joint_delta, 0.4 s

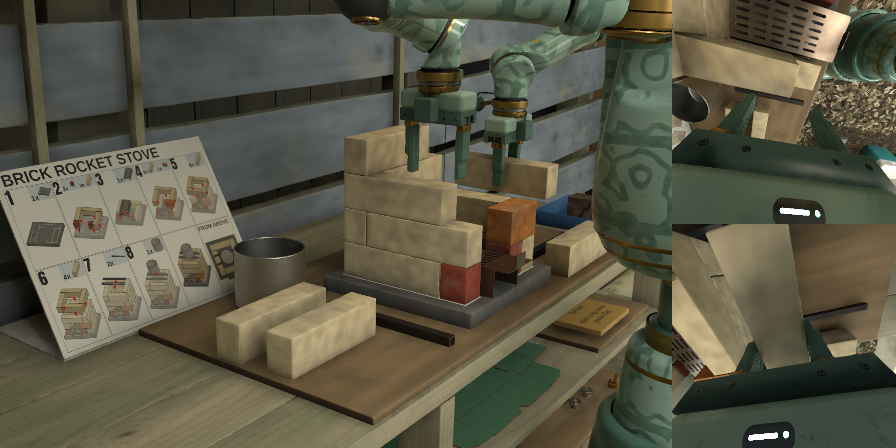R joints 91 44 -114 106 -121 78 42, 426 -215 177, 0 0 -100, 0 -100 0, 49. L joints 97 38 -106 120 -121 91 -34, 372 135 260, 0 -1 -100, -100 0 0, 76. Torso joints 427. Base. Camera -297 1232 528, 60 -75 -27, -78 -62 0

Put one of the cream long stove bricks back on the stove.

R545446513582502549602490 L457615443465467425397500
